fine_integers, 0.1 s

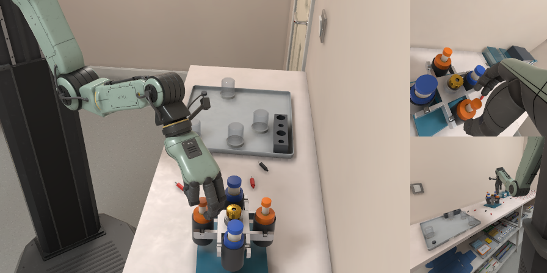R 694 164 175, 1 -1 -100, 100 -2 1, 63, tips 19 15 149, 31 97 150, 8 97 150, -13 48 80. Base. Camera 1317 -233 883, -68 44 -58, 54 84 0
69431,16400,17514,22328,21884,30,6317,1919,1458,14864,3061,9675,15008,809,9695,15010,-1333,4825,7969,0,0,0

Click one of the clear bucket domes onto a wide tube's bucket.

69187,16568,19202,22329,21884,28,6331,1939,1434,14859,3058,9698,15009,805,9705,15007,-1332,4825,7981,-3,-1,-1
